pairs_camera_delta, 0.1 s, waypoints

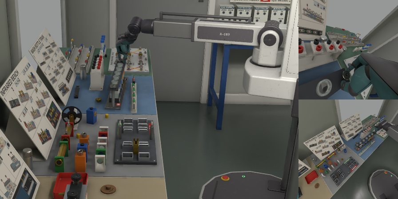R -144 -212 2422, -2 93 38, -54 -33 78, 13, tips 15 25 122, 15 69 123, 6 36 87, -9 32 78, -18 32 70. Base. Camera 849, 3 -92 -38

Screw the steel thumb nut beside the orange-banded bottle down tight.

position x=+0 y=-2 z=+1 rotation rx=+1.0 ry=-28.3 rz=-10.7 grip=-1 thumb thumb_x=-1 thumb_y=-1 thumb_z=+0 index index_x=+0 index_y=+1 index_z=+0 middle middle_x=+0 middle_y=+0 middle_z=-1 ring ring_x=+0 ring_y=+0 ring_z=-1 little little_x=+0 little_y=+0 little_z=+0 | base forward=+0 left=+0 turn_left=+0.0
